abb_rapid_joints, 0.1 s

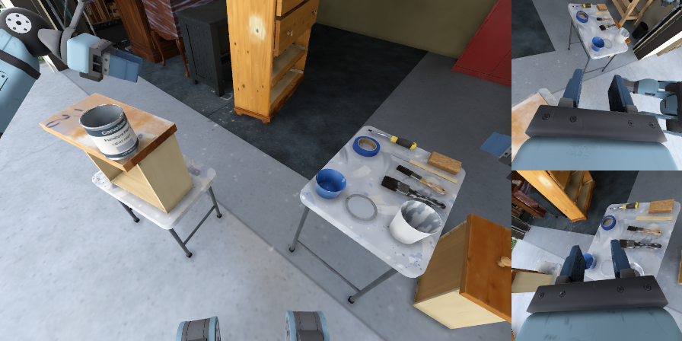R joints -44 56 41 138 28 -46 -117, 434 -526 1026, 91 -11 -39, -25 -92 -32, 44. L joints 52 41 -32 94 108 -76 146, 646 231 1110, 10 -89 -45, -96 -20 18, 44. Torso joints 272. Camera 144 -5 1338, 64 -4 -76, -7 -100 0
T_ROB_R: MoveAbsJ [-43.6,56.2,40.7,138.3,28.3,-46.0,-117.2], vmax, fine, tool0;
T_ROB_R: g_MoveTo 43.7;
T_ROB_L: MoveAbsJ [52.2,40.7,-32.1,94.0,107.9,-75.6,145.7], vmax, fine, tool0;
T_ROB_L: g_MoveTo 43.7;
Set_torso [271.8];

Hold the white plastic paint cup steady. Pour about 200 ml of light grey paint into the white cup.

T_ROB_R: MoveAbsJ [-44.7,56.5,37.5,136.3,28.5,-48.2,-117.6], vmax, fine, tool0;
T_ROB_L: MoveAbsJ [54.3,44.0,-34.6,92.9,103.3,-77.6,149.1], vmax, fine, tool0;
